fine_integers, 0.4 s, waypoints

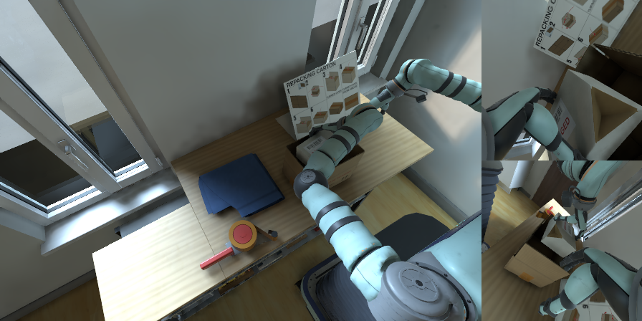R 503 -230 258, 0 0 -100, 26 97 0, 70, tips 13 -2 104, 18 81 106, 3 81 105. L 509 -16 232, -11 32 -94, -99 -9 9, 81, tips 13 21 98, 19 -97 99, 4 -96 102. Base. Camera 140 478 983, 51 -21 -83, -48 -88 -7
50264,-23028,25768,-4109,-31132,-21,6984,1261,-177,10429,1786,8077,10557,318,8059,10522,50892,-1601,23242,-21560,20084,4604,8060,1268,2136,9769,1875,-9704,9950,358,-9625,10188,0,0,0

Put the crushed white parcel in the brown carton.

50217,-22997,25782,-4033,-31104,40,6985,1304,-86,10429,1781,8075,10558,319,8077,10522,50897,-1653,16525,-21552,20135,4608,8060,971,608,10275,1821,-7621,10538,367,-8440,10378,-8,2,-1
